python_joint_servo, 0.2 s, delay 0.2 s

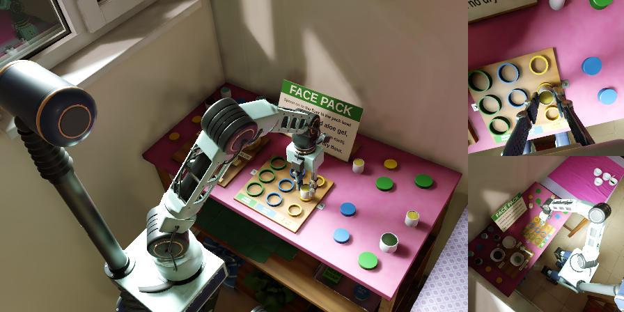R joints 43 30 34 109 -23 48 3, 472 -129 51, 0 -1 -100, 1 -100 1, 35. Torso joints 283. Base. Camera -265 -613 1146, 47 51 -72, 62 -77 -13
arm.servo_j([0.757, 0.527, 0.598, 1.900, -0.401, 0.836, 0.044])
arm.gripper.move(0.035)
torso.move(0.283)
base.move(0.000, 0.000, 0.000)

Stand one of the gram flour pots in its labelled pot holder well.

arm.servo_j([0.743, 0.548, 0.584, 1.904, -0.416, 0.813, 0.056])
arm.gripper.move(0.050)
